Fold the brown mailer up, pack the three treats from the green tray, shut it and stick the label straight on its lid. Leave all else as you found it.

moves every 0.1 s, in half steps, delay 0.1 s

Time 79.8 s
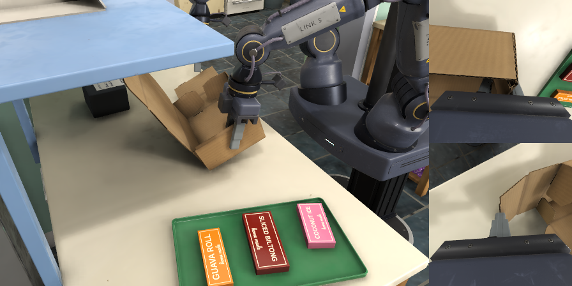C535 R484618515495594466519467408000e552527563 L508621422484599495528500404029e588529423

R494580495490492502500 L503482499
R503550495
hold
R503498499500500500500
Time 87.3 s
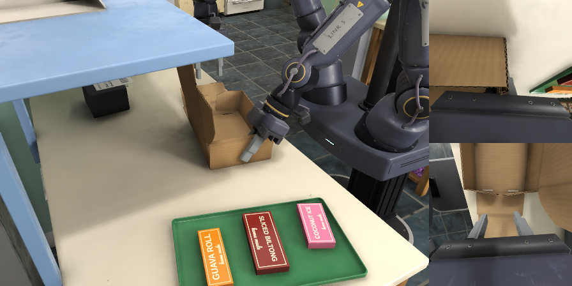C535 R495611490505598480405498467054e548526549 L515631421447583481525495403011e595522438

R516520448500502500500
hold
hold
hold
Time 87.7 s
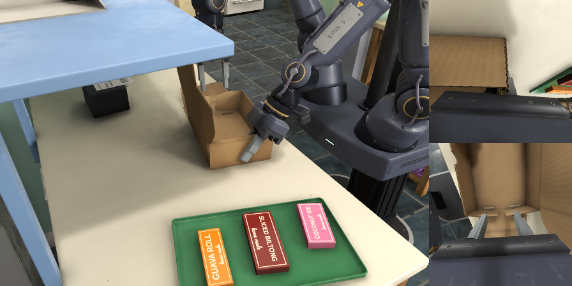C535 R499614479506598481404500473054e545527543 L515631421447583481526495403011e595522438

hold
hold
R500500500
hold
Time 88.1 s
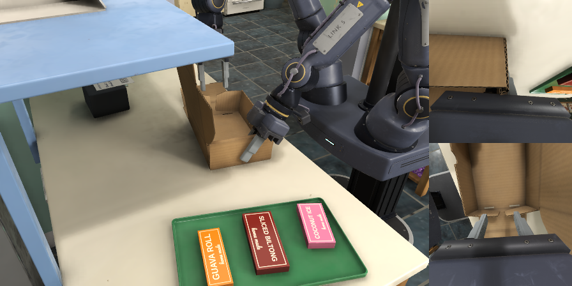C535 R499614479506598480404500473054e545527543 L515631421447583481526495403011e595522438

hold
hold
R498512499500500500497
R496524498
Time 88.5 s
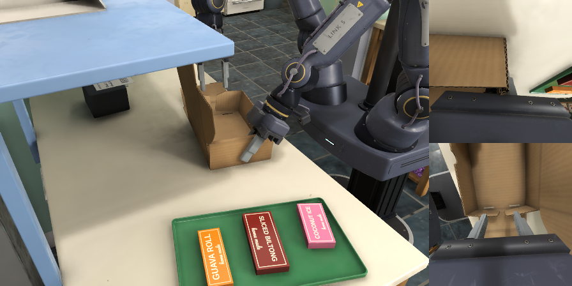C535 R498614479506598480404500473054e545527543 L515631421447583481526495403011e595522438

R498526499
R500518500
R503514499500500500495 L499518493496500503508
R503514495500500500491
